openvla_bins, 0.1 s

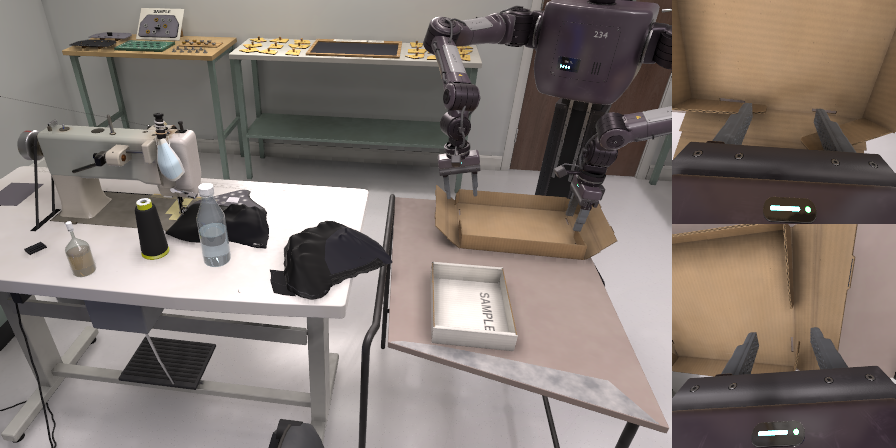R 364 -90 1472, 21 84 50, -97 10 23, 63. L 686 -13 1466, -9 84 53, 15 -51 84, 76. Base. Camera 1528, 0 -84 -54

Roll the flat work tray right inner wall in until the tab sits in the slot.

111 127 130 128 130 125 106 128 128 128 128 128 128 176 128 128 128
